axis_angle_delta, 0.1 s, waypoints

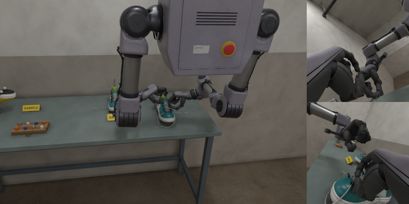R 391 -16 899, -6 54 -84, 42 78 47, 0, tips 16 39 109, 21 51 110, 5 43 68, -12 41 60, -27 39 54. L 378 29 974, 13 -85 -51, -14 50 -86, 6, tips 15 -31 109, 22 -61 110, 5 -43 74, -11 -40 66, -27 -38 59. Base. Camera -737 297 1496, 89 -16 -43, -17 -99 3

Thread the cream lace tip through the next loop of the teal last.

right position: 0.1 0.0 0.0; rotation: 0.15 -0.97 0.21 0.4; thumb: 0.0 0.4 -0.2; index: -0.1 -0.5 -0.3; middle: 0.0 0.0 0.0; ring: 0.0 0.0 0.0; little: 0.0 0.0 0.0
left position: 0.1 0.0 -0.1; rotation: -0.73 -0.46 -0.50 0.3; gripper: 0.6; thumb: 0.0 0.0 -0.1; index: 0.0 0.0 0.0; middle: 0.0 0.0 -0.1; ring: 0.0 0.0 0.0; little: 0.0 0.0 -0.2
base: 0.0 0.0 0.0
